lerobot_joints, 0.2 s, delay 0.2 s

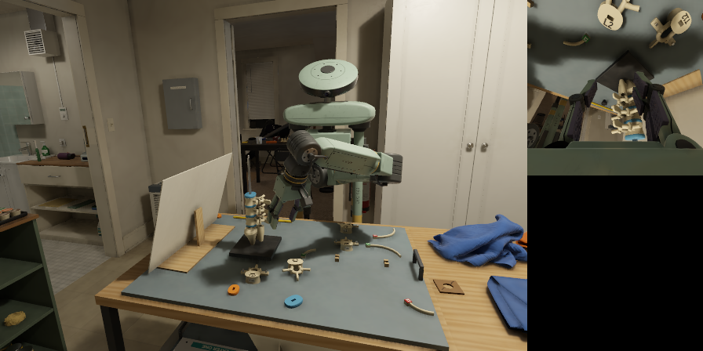R joints -43 103 74 86 52 104 -96, 695 -83 1014, -29 -31 -91, 69 -72 2, 59. Torso joints 617. Base. Camera 1514 111 1355, -93 -28 -24, -28 96 -4
{"j1.pos": -43.4, "j2.pos": 103.2, "j3.pos": 74.2, "j4.pos": 85.5, "j5.pos": 51.6, "j6.pos": 103.8, "j7.pos": -96.1, "grip.pos": 49, "t1.pos": 616.9, "forward.pos": 0.0, "left.pos": 0.0, "turn_left.pos": 0.0}

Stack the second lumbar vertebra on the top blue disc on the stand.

{"j1.pos": -35.2, "j2.pos": 104.6, "j3.pos": 91.3, "j4.pos": 69.8, "j5.pos": 49.5, "j6.pos": 110.2, "j7.pos": -60.9, "grip.pos": 49, "t1.pos": 617.4, "forward.pos": 0.0, "left.pos": 0.0, "turn_left.pos": 0.0}
